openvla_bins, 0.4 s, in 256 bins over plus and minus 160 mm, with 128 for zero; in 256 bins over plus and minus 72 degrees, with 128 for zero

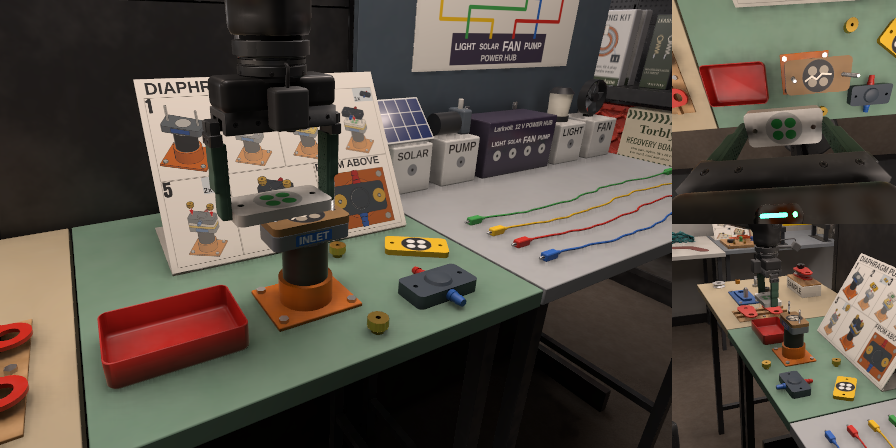R -60 -28 468, -1 92 40, 87 -19 46, 103. Camera 340, 1 -92 -40

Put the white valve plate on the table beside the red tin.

119 197 123 128 128 128 215
